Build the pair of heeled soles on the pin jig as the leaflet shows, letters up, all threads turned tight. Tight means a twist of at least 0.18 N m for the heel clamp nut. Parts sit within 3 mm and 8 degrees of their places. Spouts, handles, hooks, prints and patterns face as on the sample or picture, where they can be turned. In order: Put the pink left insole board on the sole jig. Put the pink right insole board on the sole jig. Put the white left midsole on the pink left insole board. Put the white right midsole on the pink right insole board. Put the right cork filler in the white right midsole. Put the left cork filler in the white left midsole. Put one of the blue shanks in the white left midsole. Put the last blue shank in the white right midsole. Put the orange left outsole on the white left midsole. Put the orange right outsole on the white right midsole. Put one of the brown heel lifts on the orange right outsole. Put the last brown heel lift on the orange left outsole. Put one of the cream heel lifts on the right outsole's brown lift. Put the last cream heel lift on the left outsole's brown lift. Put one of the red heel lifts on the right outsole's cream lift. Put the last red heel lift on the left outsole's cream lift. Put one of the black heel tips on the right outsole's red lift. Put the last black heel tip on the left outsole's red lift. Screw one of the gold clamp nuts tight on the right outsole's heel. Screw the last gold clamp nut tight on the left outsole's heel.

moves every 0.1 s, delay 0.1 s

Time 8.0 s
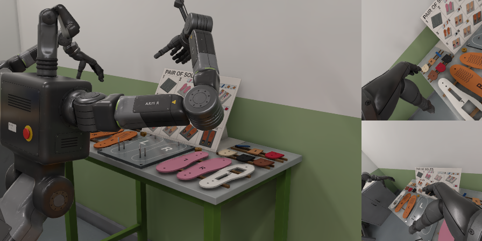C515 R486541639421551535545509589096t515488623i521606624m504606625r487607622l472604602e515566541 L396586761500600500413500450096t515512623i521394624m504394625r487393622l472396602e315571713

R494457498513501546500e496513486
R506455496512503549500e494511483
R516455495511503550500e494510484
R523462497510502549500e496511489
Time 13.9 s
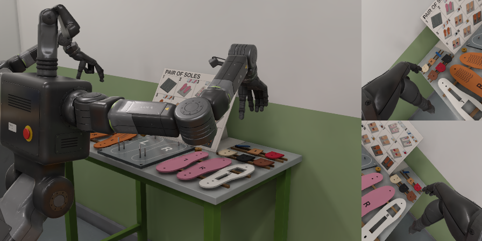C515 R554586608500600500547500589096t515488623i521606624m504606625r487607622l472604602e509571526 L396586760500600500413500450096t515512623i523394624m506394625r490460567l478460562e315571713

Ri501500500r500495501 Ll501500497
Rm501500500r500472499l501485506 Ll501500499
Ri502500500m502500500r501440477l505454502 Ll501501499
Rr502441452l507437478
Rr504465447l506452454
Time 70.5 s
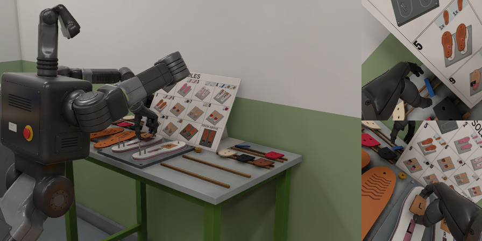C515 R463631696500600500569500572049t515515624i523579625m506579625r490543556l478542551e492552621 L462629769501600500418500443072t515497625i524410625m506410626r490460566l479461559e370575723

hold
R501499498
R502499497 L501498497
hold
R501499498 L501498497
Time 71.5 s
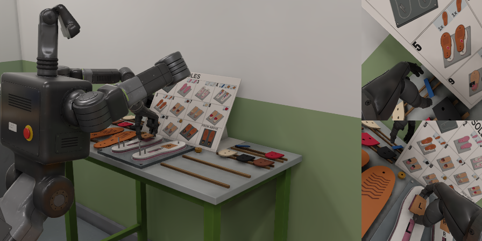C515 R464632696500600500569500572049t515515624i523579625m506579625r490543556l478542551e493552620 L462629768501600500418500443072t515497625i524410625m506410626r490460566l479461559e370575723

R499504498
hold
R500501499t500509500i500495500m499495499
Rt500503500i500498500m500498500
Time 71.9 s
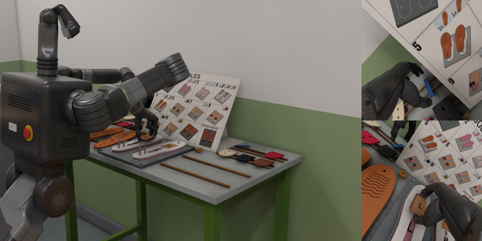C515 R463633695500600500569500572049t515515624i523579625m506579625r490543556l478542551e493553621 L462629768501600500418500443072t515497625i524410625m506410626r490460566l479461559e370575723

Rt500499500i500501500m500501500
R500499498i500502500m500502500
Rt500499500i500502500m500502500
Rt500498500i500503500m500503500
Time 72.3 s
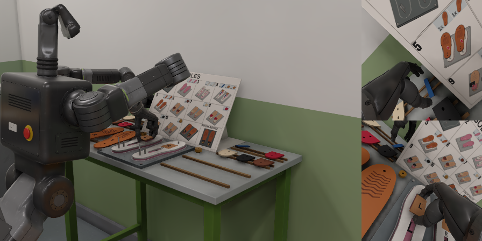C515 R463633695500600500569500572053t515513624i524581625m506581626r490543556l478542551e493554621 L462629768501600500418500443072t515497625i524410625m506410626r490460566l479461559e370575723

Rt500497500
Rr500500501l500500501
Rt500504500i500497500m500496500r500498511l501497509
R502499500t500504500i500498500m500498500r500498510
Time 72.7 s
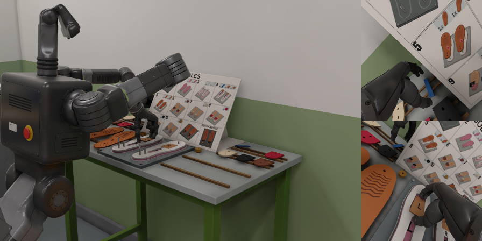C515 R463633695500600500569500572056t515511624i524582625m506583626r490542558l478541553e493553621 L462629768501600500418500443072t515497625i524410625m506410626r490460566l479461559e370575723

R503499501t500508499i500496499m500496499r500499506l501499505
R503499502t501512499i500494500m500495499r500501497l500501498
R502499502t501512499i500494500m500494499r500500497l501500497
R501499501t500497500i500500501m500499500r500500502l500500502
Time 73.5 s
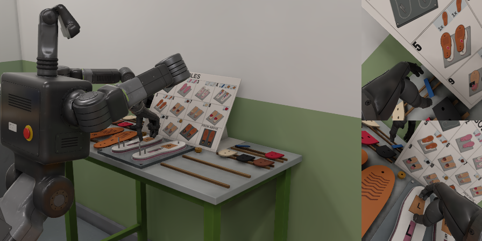C515 R464633697500600500569500572048t515515625i523578625m506578625r490540565l478539559e493554621 L462629768501600500418500443072t515497625i524410625m506410626r490460566l479461559e370575723

R500490499t500498500
R500486498t500502500
R500487498t500503500
R500491498t500503500
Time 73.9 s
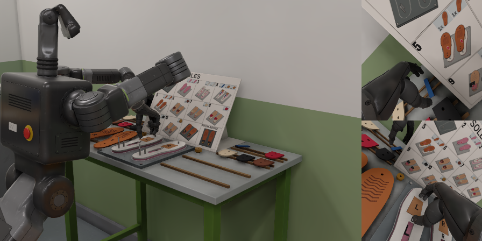C515 R465629697500600500569500572050t515513625i524578625m506578625r490540566l478539560e493552620 L462629768501600500418500443072t515497625i524410625m506410626r490460566l479461559e370575723

hold
hold
hold
R500493499t500495500i500506500m500507501 L501505500i500501500m500501500
R501486498t500489500i500511500m500512501 L501513501501501501500t500495500i499503500m500503499r500500499l500499499
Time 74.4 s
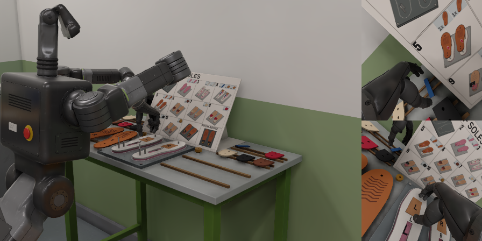C515 R465628697500600500569500572048t515515625i524579625m506578625r490540566l478539560e493551619 L462629768501600500418500443072t515497625i524410625m506410626r490460566l479461559e370575723

R507479494t500484500i500516500m500517500 L501518500t500499500i500501500m500501500r500500501l500499500
R515478488500498500500t500482500i500517500m500517500e510487482 L500517500t500498500i500502500m500501500r500500501
R527484480499496501500i500512500e519489471 L500512499t500501500i500499500m500499500r500500501l500500501
R537493473498494502500e527497462 L499507499t500499500i500503500m500503500
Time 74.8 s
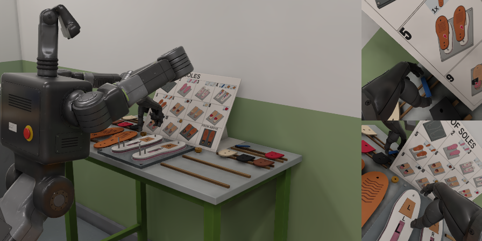C515 R468621694500600500568500573087t515496625i524598626m506597626r490540566l478539560e495548615 L463636769500600500417500444068t515495625i524412625m506411625r490460566l478460559e372579723

R545499467498494502500e531502454 L500502498t500497500i500505500m500505500
R548502465499493501500e529503450
R547503466499493501500 Lt500496500i500505500m500505500
R547502467498493501500 Lt500501500i500501500m500505500
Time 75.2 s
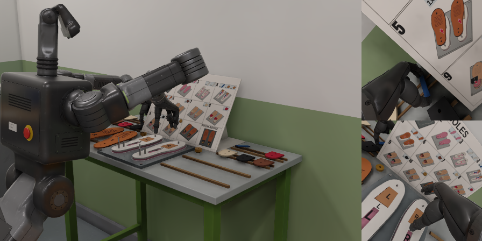C515 R489621680498600498560503580093t515493624i524601625m506601626r490540566l478539560e509547593 L463638769500600500417500444062t515493625i524416625m506416625r490460566l478461560e372580723

R547501467498493501500 Lt500499500i500501500m500501500
R548501465498493501500e514508450 Lt500493500i500503500m500502500r500500498l501500499
R548501466498493501500e510508454 Lt501487500i499505500m500503499r500500497l501500497
R548501468498493501500e507510459 Lm500504499
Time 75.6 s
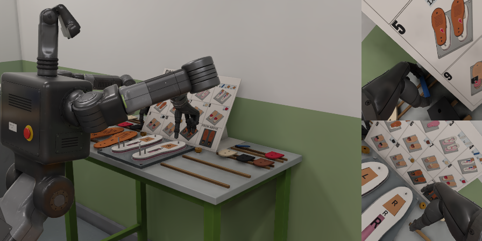C515 R505622668497600495553506585093t515493624i524601626m506601626r490540566l478539560e514550578 L463638769500600500417500444061t515493625i524417625m506417625r490460566l479461559e372580723

R549502471498493501500e505511463 Lt501488500i499507500m500506499r500500497
R551502475498492501500e503511473 L500498499r500500497l501500498
R554501484498491501500 L499492499l501499498
R555502494497491501500 L498486498t500488499r500500497l500500498
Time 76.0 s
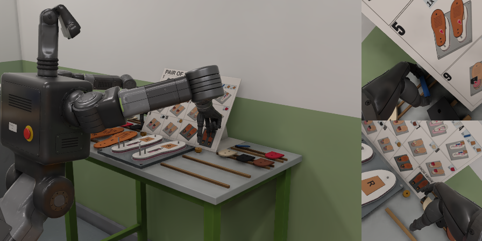C515 R525623657495600492544509589093t515493624i524601626m506601626r490540566l478539560e516554563 L463638769500600500417500444060t515492625i524417626m506417625r490460562l479461556e372580723

R553501509497491500500 L493477493500499500500l500500498
R549502522498491500500 L486473486r500499497l500500498
R542501532498492500500 L477477477500498500500e468484503
R538501537498493499500 L470484470499497500500r500499497l500499498e461486502
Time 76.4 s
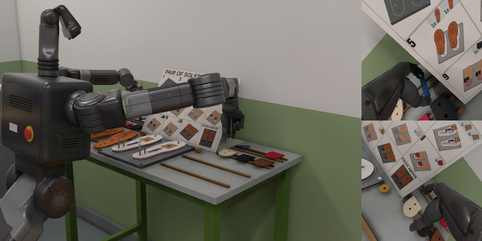C515 R546624662495599488533513594093t515493624i524601626m506601626r490540566l478539560e517560568 L460629765500600501418500443060t514492624i524417626m506417625r490459559l479460553e367576724

R530502535498494499500 L469491467499497500500e463491501
R525506530499495499500 L470494466499498500500e467496500
R519508524499496499500 L474496465499498500500r500499499l500499499e470497498
R513511515500497499500 L478494458500497500500
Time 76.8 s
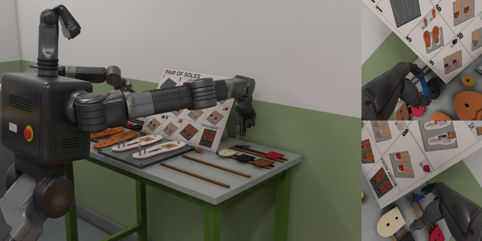C515 R558626675495599485525515596093t515493624i524601626m506601626r490540566l478539560e514567591 L448626752500600500420500440060t514492624i524417626m506417625r490459557l478459552e352572724

R506511507 L482494451500496500500
R503508500 L489494445500496501500r499499499
L496493444499497501500
L504494444499497501500
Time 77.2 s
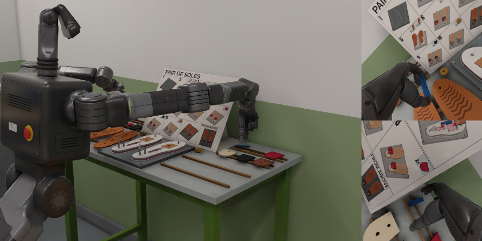C515 R561630678496599485523515596093t515493624i524601626m506601626r490540566l478539560e509573603 L441624733500600501424500436060t514492624i524417626m506417625r490458556l478458551e343571723

L509494444499497500500e524492502
L512495445500497500500
L514494446500497500500
L515495445500497501500
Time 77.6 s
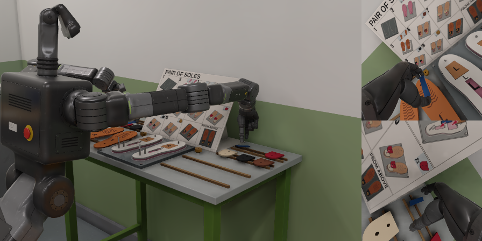C515 R561630678496599485523515596093t515493624i524601626m506601626r490540566l478539560e509573603 L446622709500600500427500432060t514492624i524417626m506417625r490457556l478458551e355568724

L516495447500497500500
L514499450500497500500e547495495
L512505455499497500500e545498492
L509516467e535505493
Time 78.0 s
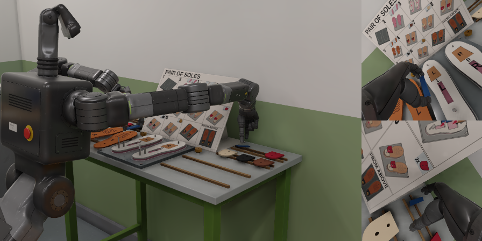C515 R561630678496599485523515596093t515493624i524601626m506601626r490540566l478539560e509573603 L451621691500600501429500429060t514492624i524417626m506417625r490457556l478458551e369567723

L505524479
L501525491500499500500
L499517497
L499508499
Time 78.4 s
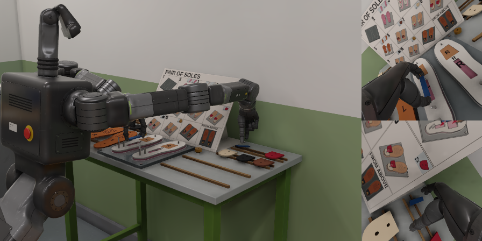C515 R561630678496599485523515596093t515493624i524601626m506601626r490540566l478539560e509573603 L453630683500600500431500428060t514492624i524417626m506417625r490457556l478458551e380572721

hold
L499499500
hold
hold
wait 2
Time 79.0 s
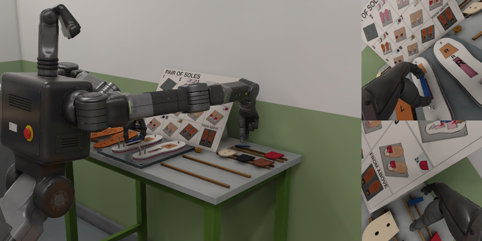C515 R561630678496599485523515596093t515493624i524601626m506601626r490540566l478539560e509573602 L453631684500600500431500428060t514492624i524417626m506417625r490457556l478458551e380572721

R496498500 L498500501
hold
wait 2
R499499499 L498500499500499500500
L498501498500498500500
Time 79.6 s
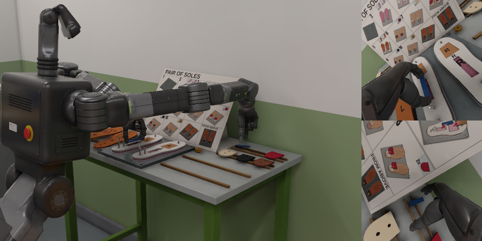C515 R561630678496599485523515596093t515493624i524601626m506601626r490540566l478539560e510572602 L453631684500600500431500428060t514492624i524417626m506417625r490457556l478458551e379572721

L498502498
L499503499
hold
L499501500t501491500i500505500m500504500
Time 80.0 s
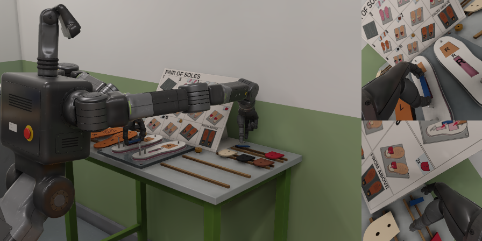C515 R561630678496599485523515596093t515493624i524601626m506601626r490540566l478539560e510573602 L453633683500600500432500427060t514492624i524417626m506417625r490457556l478458551e380573721

Lt500497500i500502500m500501500
Lt500501500i500499500m500499500
Lt500501500i500499500m500499500
Lt500502500i500498500m500498500
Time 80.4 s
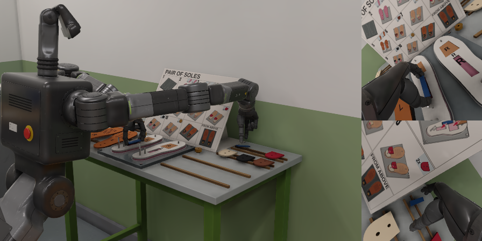C515 R561630678496599485523515596093t515493624i524601626m506601626r490540566l478539560e510572602 L453633684500600500432500427062t514493624i524416626m506416625r490457556l478458551e380573721

L499499499t500503500i500498500m500498500
Lt500504500i500497500m500496500
Lt500504500m500497500
Lt500505500
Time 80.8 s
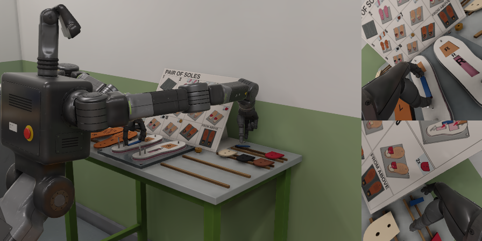C515 R561630678496599485523515596093t515493624i524601626m506601626r490540566l478539560e510572602 L453633684500600500432500427067t514494625i524413626m506412625r490457556l478458551e380573721

hold
Lt501500500i500501500m500503500r500502510l501503509
L498499498t501493500i500504500m500505500
L497499498t501492500
L497499498t501498500i500504500m500505500r500500503
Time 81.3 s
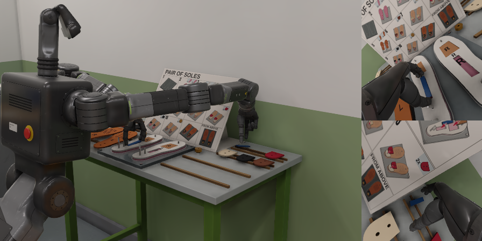C515 R561630678496599485523515596093t515493624i524601626m506601626r490540566l478539560e510572602 L453633683500600500432500427064t514493625i524414626m506414625r490460563l479461558e380573721

L498499499t500498500i500504500
Li500501500m500501500
L499499499t500494499i500502499m500503499r500500498l500499498
Lt501489499i499505500m500505499r500500497l501500497
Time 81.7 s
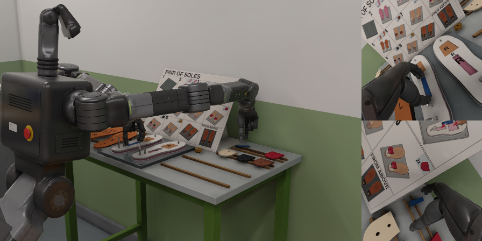C515 R561630678496599485523515596093t515493624i524601626m506601626r490540566l478539560e510572602 L452633683500600500432500427055t515488625i524419626m506419625r490460566l479461560e380574721

L499498499t500500499i500501500m500501500r500500501l501500500
L499494500t500503500r500500502l500500501
L499490500
L499487500
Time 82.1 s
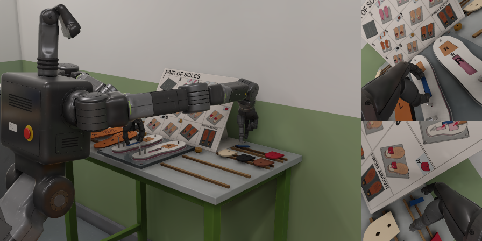C515 R561630678496599485523515596093t515493624i524601626m506601626r490540566l478539560e510573602 L452632683500600500432500427049t515485624i524421626m506421625r490460566l479461559e380573721

L499487500
L499491500
hold
L499499499
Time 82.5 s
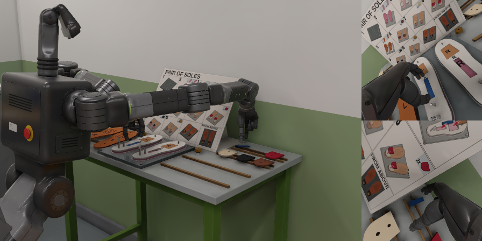C515 R561630678496599485523515596093t515493624i524601626m506601626r490540566l478539560e510572602 L452628683500600500432500427051t515486624i524420626m506420625r490460566l478461559e379571721

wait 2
R499502499 L499492500t500505500i500495500m500494500
R499506500 L499485500500501500500t500511500i500489500m500489500e498489500
R499511500499500500500 L498478502500504500500t500516500i500484500m500484500e492485501
R499513500 L495478505500509500500t500516500i500485500m500484500
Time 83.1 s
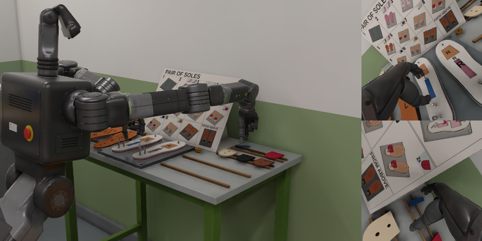C515 R561632678496599485524515596093t515493624i524601626m506601626r490540566l478539560e509574603 L452625683500600500431500427066t515493624i524412626m506413625r490460566l478461559e378568721

R499512500 L491485510500516500500
R498509499 L488495514500523500500
R497503498 L487500517500528500500i500499500m500499500
R495500495 L486502518500530500500
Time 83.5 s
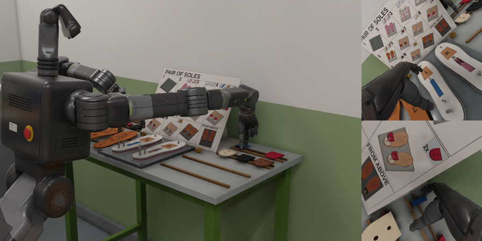C515 R561636678496599484523516596093t515493624i524601626m506601626r490540566l478539560e508577605 L449620686499600500418500442092t515507624i524400626m506399625r490460566l478461559e368567723

R493499493 L485502518500531499500e451504500
R492499491 L486503517500531499500
R492499491 L486502517500530500500
R492499491 L486503518500531500500
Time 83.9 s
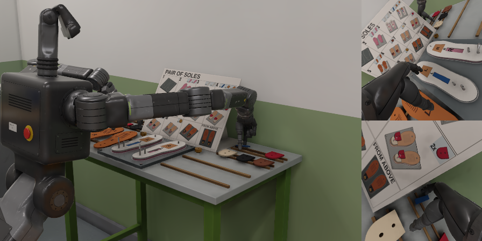C515 R559636676497599484523516596093t515493624i524601626m506601626r490540566l478539560e512574597 L443621694500600500401500485092t515507624i524400626m506399625r490460566l478461559e346569723

R493499493 L486502518500531500500
R494498494 L486502518500531500500
R497492497 L486502518500531500500
R500486499t500502500i500497500m500498500e499491501 L486503517500530500500
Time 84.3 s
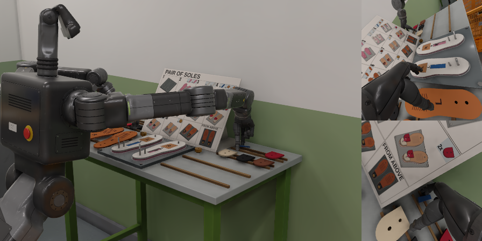C515 R556636674497599484523516596093t515493624i524601626m506601626r490540566l478539560e514573593 L439623701500600500402500522092t515507624i524400626m506399625r490460566l478461559e339571722

R500487499501504500500t500508500i500492500m500493500 L488506515500528500500
R500492496502508500500t500502500i500499500m500500499 L489509512500524500500
R501496493503513500500t500506501i500498500m500497500r500500499l501500499 L493512508500516500500
R502496493503515499500t500502500i500497500m500497500r501500500l501500500 L496513503500508500500
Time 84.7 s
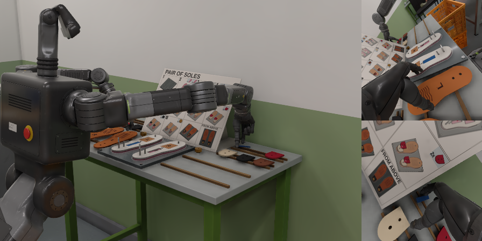C515 R557633673496599486528515595082t515498625i524595626m506597626r490540566l478539560e514570590 L434625708500600500417500556092t515507624i524400626m506399625r490460566l478461559e338575722

R502495493503516498500i500496500m500495500r500500501 L499509500
R502495492503517498500t500501499i500497500m500495500r500500501 L499503499501501500500
R502495492504519498500t500502500i500498500
R503495491504520498500i500499500r500500499e500484491
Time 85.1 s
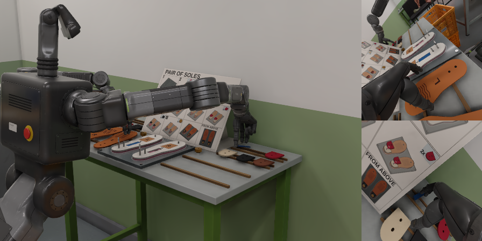C515 R558631671495600491551510585077t515501625i524593626m506592625r490540566l479539560e516564583 L433629709500600500422500562092t515507624i524400626m506399625r490460566l478461559e339577722

R502495492503519498500t500507501i500496500m500496500r500500497l500500498
R502495492503518498500t500499500i500501500m500499500r500500499l499500500
R501496493502517497500t500503500i500499500m500498500l500500499e500495496
R502496493502517497500t500497499i500501500m500502500r500500502l500500501e500498495
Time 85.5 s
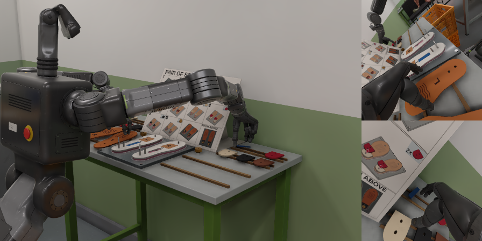C515 R559630668497600497569505572070t515505625i523590626m506590625r490540565l479539559e516560581 L433629709500600500422500562092t515507624i524400626m506399625r490460566l478461559e339577722

R501496495502514498500t500500499i500499500m500499500r500500501e500498500
R501496495502511498500t500498500i500500499m500501500
R500497497501507499500t500499500m500501500
Ri500501500
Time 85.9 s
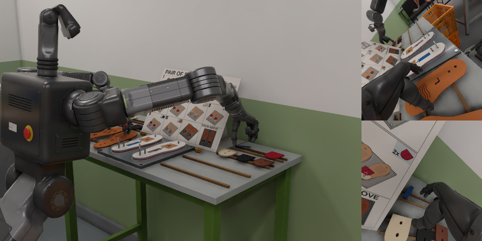C515 R560629666500600500582500557072t515503624i523590626m506590625r490540566l479539559e516558580 L433629709500600500422500562092t515507624i524400626m506399625r490460566l478461559e339577722

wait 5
R500499499
hold
hold
hold
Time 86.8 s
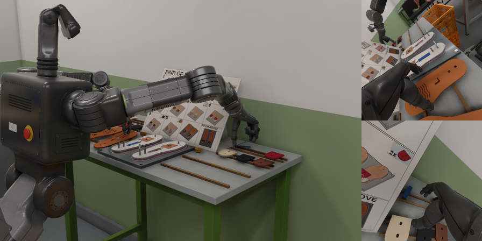C515 R560629666500600500584500555074t515502625i524592626m506591625r490540566l479539559e516558580 L433629709500600500422500562092t515507624i524400626m506399625r490460566l478461559e339577722

R500500500499497500500t500494500i500506500m500507500
R500500502499494501500t500490500i500509500m500510500
R500501505499489502500i500508500
R500502507499485502500
R500503507498483502500
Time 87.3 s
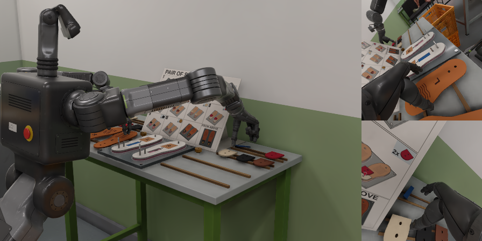C515 R560629667498600499579502561091t515493625i524600626m506600626r490540566l479539559e516559580 L433629709500600500422500562092t515507624i524400626m506399625r490460566l478461559e339577722

R500503508497482503500
R500503509497482503500
R500503509497482502500
R500503508497482501500
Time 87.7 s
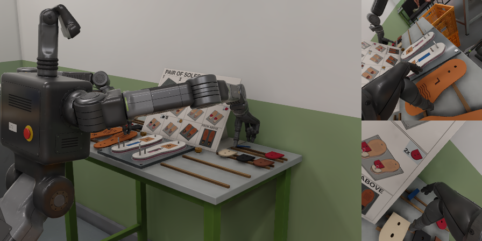C515 R560631670495600494562507578093t515492624i524601626m506601625r490540566l479539559e516565584 L433629709500600500422500562092t515507624i524400626m506399625r490460566l478461559e339577722

R501502508497481501500
R500503508497481502500
R500503508497482502500
R499505507497484501500
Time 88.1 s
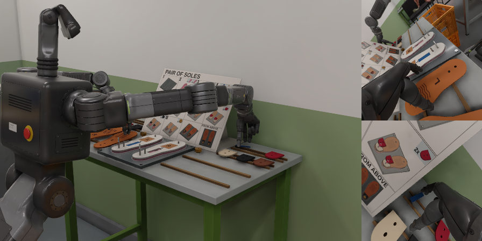C515 R561632674495599489540512591093t515492624i524601626m506601625r490540566l479539559e514571591 L433629709500600500422500562092t515507624i524400626m506399625r490460566l478461559e339577722

R499505505498488500500
R499507502499493500500
R500507499
R497505496
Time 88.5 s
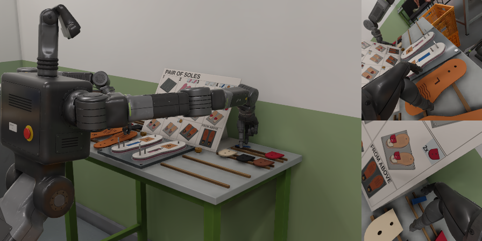C515 R561635676496599485524516596093t515492624i524601626m506601625r490540566l479539559e511576599 L433629709500600500422500562092t515507624i524400626m506399625r490460566l478461559e339577722

R495501494
R493499492e506493486
R492499491
R492499491
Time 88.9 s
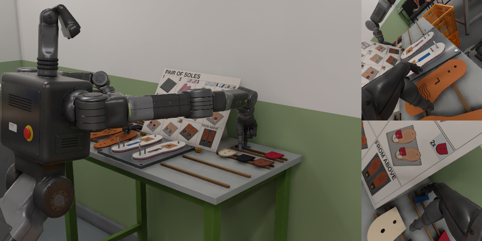C515 R559637674496599485523516596093t515492624i524601626m506601625r490540566l479539559e513574594 L433629709500600500422500562092t515507624i524400626m506399625r490460566l478461559e339576722

R494498492
R497492496
R499487499t500502500m500497500
R500487499500504499500t500508500m500492500
